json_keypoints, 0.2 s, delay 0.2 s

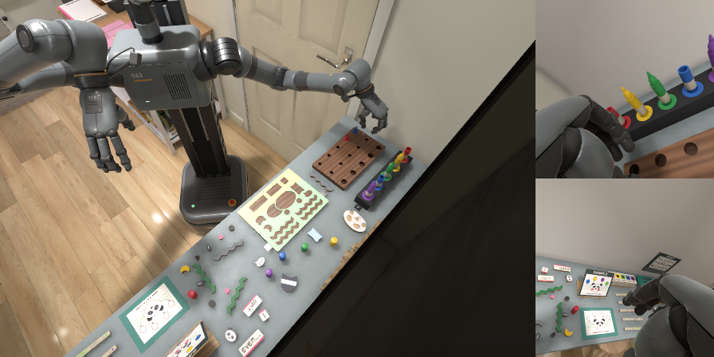R 499 2 461, 0 0 -100, 100 0 0, 96, tips 17 -13 122, 29 106 123, 6 107 125, -18 107 121. L 242 735 154, 2 0 -100, -60 -80 -2, 24, tips 17 -26 123, 25 -67 124, 6 -67 124, -13 -40 67. Base. Camera 935 311 967, -53 2 -85, 8 100 -3
{"right": {"points": [498.8, 2.1, 581.2, 440.5, 2.0, 461.4, 556.5, 2.0, 461.1], "thumb": [16.8, -12.7, 121.9], "index": [29.1, 106.0, 123.5], "middle": [5.6, 107.0, 124.6], "ring": [-18.0, 106.8, 121.1]}, "left": {"points": [239.7, 734.1, 274.5, 229.1, 716.7, 154.1, 255.7, 752.3, 154.9], "thumb": [16.6, -26.3, 123.5], "index": [25.3, -67.1, 124.4], "middle": [5.6, -67.4, 124.5], "ring": [-13.1, -40.3, 66.7]}, "base": [0.0, 0.0, 0.000]}

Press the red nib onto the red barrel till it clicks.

{"right": {"points": [498.3, 2.1, 581.5, 440.3, 2.1, 461.5, 556.3, 2.1, 461.5]}, "left": {"points": [186.5, 689.1, 223.4, 174.1, 673.1, 103.1, 201.7, 707.8, 103.8], "thumb": [16.7, -26.3, 123.2], "index": [25.1, -67.0, 124.4], "middle": [5.6, -67.2, 124.0], "ring": [-13.1, -40.3, 66.8]}, "base": [0.2, 0.0, 0.000]}
